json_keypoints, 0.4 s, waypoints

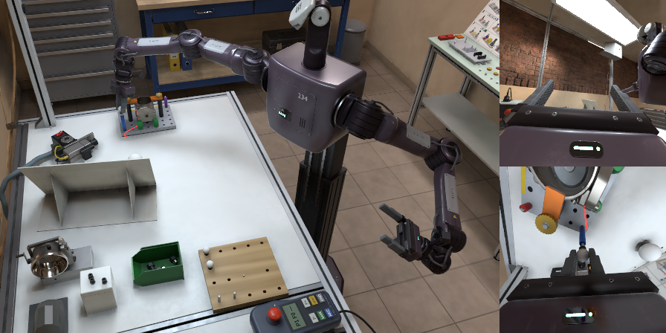R 320 -780 141, 26 0 -97, -1 100 0, 23. L 250 443 319, 45 -69 57, -84 -55 0, 110. Base. Camera 1175 764 1282, -56 -51 -65, -69 72 3
{"right": {"points": [288.5, -779.5, 256.5, 319.8, -801.2, 140.7, 319.2, -757.9, 140.5]}, "left": {"points": [196.2, 525.6, 251.4, 195.7, 407.3, 319.4, 304.7, 478.3, 319.3]}, "base": [0.0, 0.0, 0.000]}

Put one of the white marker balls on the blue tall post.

{"right": {"points": [287.4, -778.7, 248.0, 318.8, -795.2, 132.2, 318.3, -762.4, 132.1]}, "left": {"points": [196.0, 525.7, 251.3, 195.5, 407.5, 319.4, 304.4, 478.4, 319.3]}, "base": [-0.1, 0.0, 0.000]}
